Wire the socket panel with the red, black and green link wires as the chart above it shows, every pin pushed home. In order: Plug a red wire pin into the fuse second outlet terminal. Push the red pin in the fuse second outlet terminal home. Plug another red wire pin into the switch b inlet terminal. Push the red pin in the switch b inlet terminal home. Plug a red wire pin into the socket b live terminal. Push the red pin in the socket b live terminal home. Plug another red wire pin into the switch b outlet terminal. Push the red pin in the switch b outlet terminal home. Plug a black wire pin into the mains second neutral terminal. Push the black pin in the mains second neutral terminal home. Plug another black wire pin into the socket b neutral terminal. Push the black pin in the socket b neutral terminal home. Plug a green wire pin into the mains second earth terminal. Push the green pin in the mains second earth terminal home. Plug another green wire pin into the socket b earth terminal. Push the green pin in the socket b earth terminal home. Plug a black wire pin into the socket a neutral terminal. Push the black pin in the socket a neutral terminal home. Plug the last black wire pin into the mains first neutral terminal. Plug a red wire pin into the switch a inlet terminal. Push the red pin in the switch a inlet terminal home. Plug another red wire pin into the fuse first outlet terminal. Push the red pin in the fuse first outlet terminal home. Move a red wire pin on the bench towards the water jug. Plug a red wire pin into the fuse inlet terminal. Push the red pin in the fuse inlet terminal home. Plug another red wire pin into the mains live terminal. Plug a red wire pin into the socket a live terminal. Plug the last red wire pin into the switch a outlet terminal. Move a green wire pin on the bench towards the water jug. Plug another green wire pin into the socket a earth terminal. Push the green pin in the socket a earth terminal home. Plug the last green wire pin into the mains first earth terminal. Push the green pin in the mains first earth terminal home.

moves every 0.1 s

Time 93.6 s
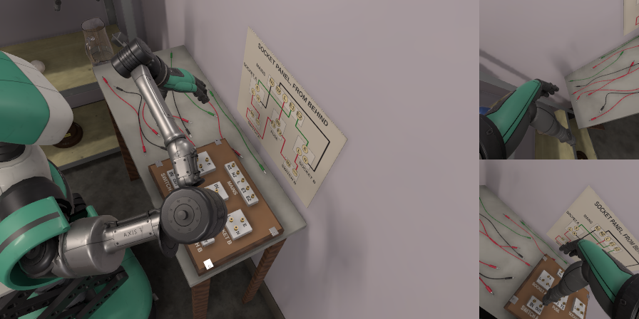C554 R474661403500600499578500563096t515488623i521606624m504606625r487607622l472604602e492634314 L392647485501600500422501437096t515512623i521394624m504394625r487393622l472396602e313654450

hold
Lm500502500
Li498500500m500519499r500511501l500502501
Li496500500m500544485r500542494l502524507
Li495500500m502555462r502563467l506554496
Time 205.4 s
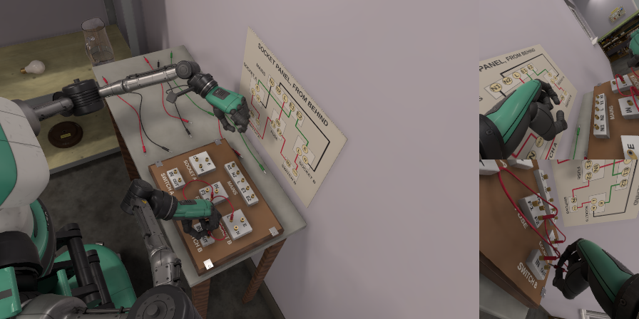C554 R500706334546575453581486556000t517537606i519554608m506545562r490543556l478542550e486638270 L515684403547582467433557548005t518468606i518438608m506457574r490460566l479461560e401689429

R500498499e498495500
R500496500498500500500
R500496500493501500500
R500496500488501500500
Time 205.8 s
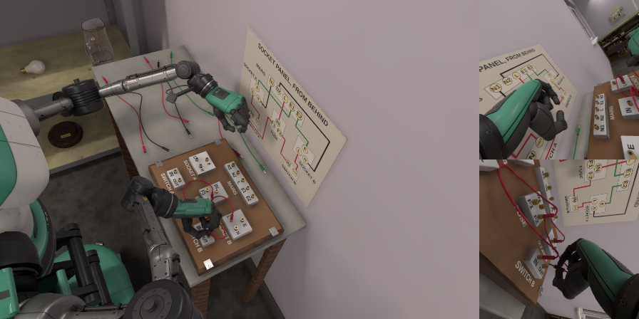C554 R500705334546572448582489556000t517537606i519554608m506545562r490543556l478542550e485636271 L515684403547582467433557548005t518468606i518438608m506457574r490460566l479461560e401689429

R500498500485501499500
R501499500485500499500
R501500499489500500500
R500500499495500500500
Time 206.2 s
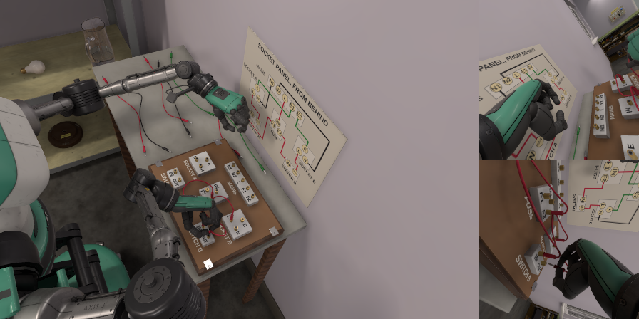C554 R500704333546561436582498557000t517537606i519554608m506545562r490543556l478542550e484635278 L515684404547582467433557548005t518468606i518438608m506457574r490460566l479461560e401689429

Rt502505498
R500500500
hold
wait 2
R500500499
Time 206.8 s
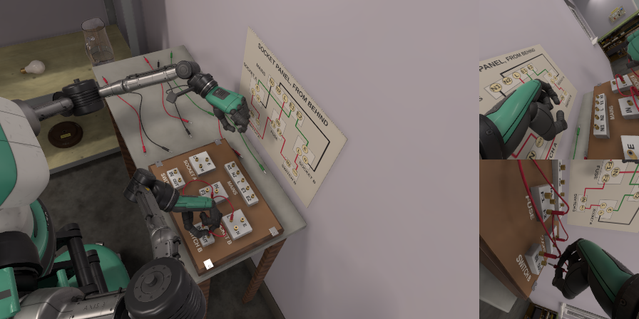C554 R500704333546561436582498557000t518537606i519554608m506545562r490543556l478542550e484635279 L515684403547582467433557548005t518468606i518438608m506457574r490460566l479461560e401689429

R500501499
R500502499
R500502499
R500502499
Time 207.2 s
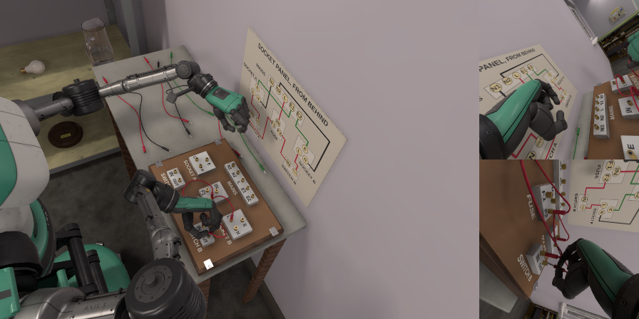C554 R501705333546561436582498557000t518537606i519554608m506545562r490543556l478542550e485635279 L515684403547582467433557548005t518468606i518438608m506457574r490460566l479461560e401689429

R500502500
R500503501
R499504501
R499504501
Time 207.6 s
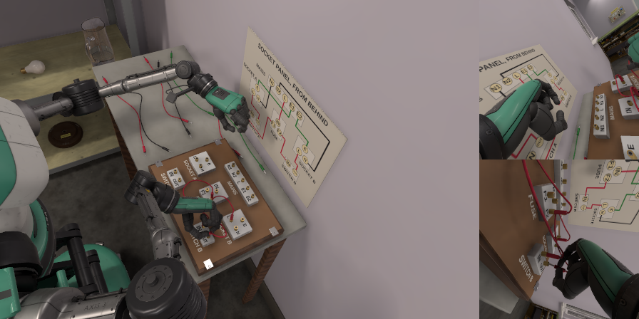C554 R501706333546561436582498557000t517537606i519554608m506545562r490543556l478542550e485636279 L515684403547582467433557548005t518468606i518438608m506457574r490460566l479461560e401689429

R498504502
hold
R499503501499500500500
hold
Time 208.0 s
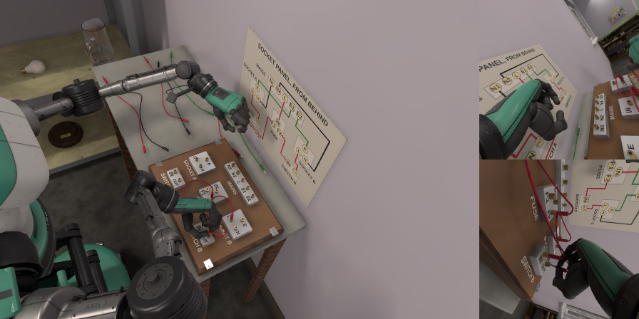C554 R500707333546561436582498557000t517537606i519554608m506545562r490543556l478542550e485636280 L515684403547582467433557548005t518468606i518438608m506457574r490460566l479461560e401689429

hold
hold
Rt503505498i501494497
hold
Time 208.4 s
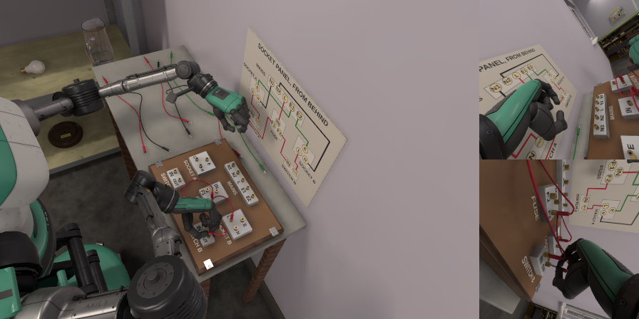C554 R500707333546561435582498557000t517537606i519554608m506545562r490543556l478542550e485636280 L515684403547582467433557548005t518468606i518438608m506457574r490460566l479461560e401689429

R500500500
hold
R500499500
R501499499
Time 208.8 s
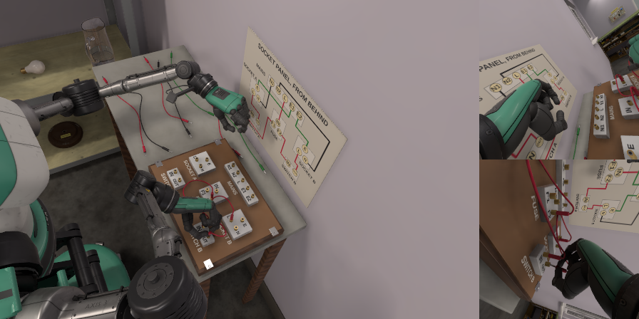C554 R500707333546561435582498557000t518537606i519554608m506545562r490543556l478542550e485636280 L515684403547582467433557548005t518468606i518438608m506457574r490460566l479461560e401689429

hold
R501500499
hold
hold
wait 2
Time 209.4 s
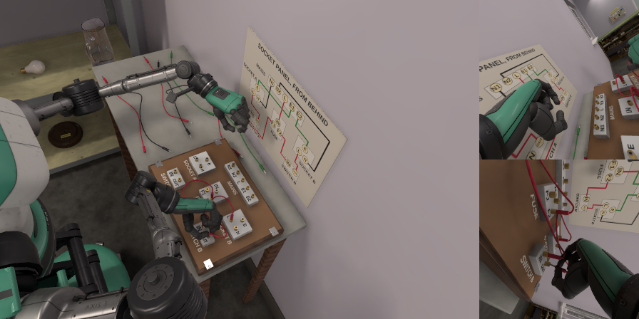C554 R501707333546561435582498557000t519537606i519554608m506545562r490543556l478542550e485636279 L515684403547582467433557548005t518468606i518438608m506457574r490460566l479461560e401689429

hold
R500500500t502509496i502491495m500500501l500500501
R500501500t501511494i502490493
R500502500t502512494i502489493
R499503501i501488491
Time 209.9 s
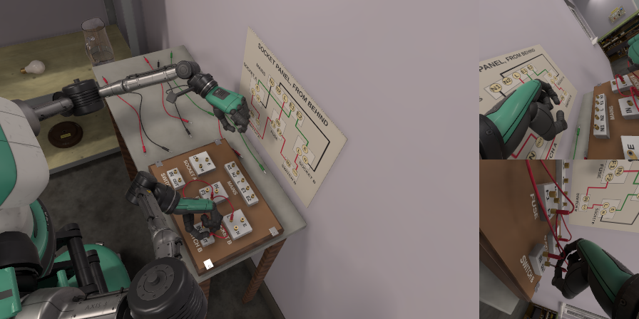C554 R501707333546561435582498557000t518537606i520554608m506545563r490543556l478542551e485636279 L515684403547582467433557548005t518468606i518438608m506457574r490460566l479461560e401689429

R498503502m500500499
R498503503i502488492
R498505503
R498506502
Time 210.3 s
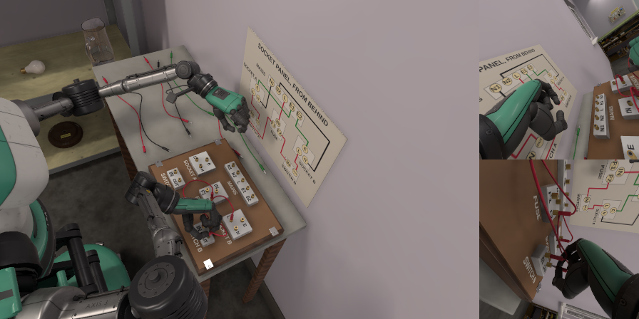C554 R500708333547560435582498557000t517537606i519554608m506545562r490543556l478542551e485637281 L515684403547582467433557548005t518468606i518438608m506457574r490460566l479461560e401689429

R499507501
R499508500e500501504
hold
hold
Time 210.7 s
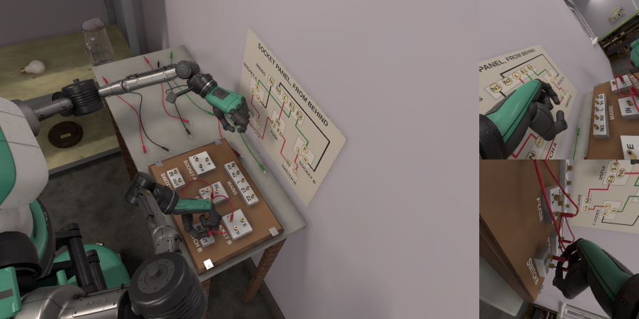C554 R500709334547560436582498557000t517537606i519554608m506545562r490543556l478542551e485637282 L515684403547582467433557548005t518468606i518438608m506457574r490460566l479461560e401689429

hold
R499505500t504515492i503485489
R499505501
R499506501t505516491i504484488
R499507501
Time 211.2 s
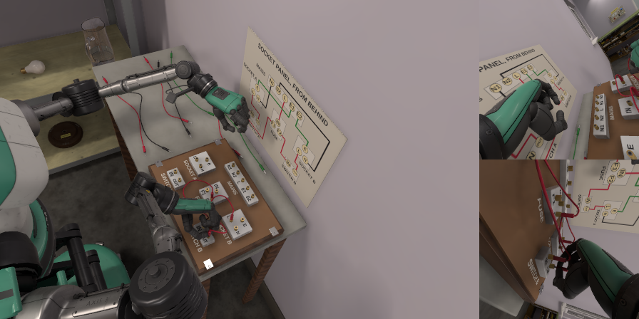C554 R500709334547561435582498557000t516538606i519554608m506545562r490543556l478542551e485637282 L515684403547582467433557548005t518468606i518438608m506457574r490460566l479461560e401689429

R499508501
R499508501
hold
R499506500
hold
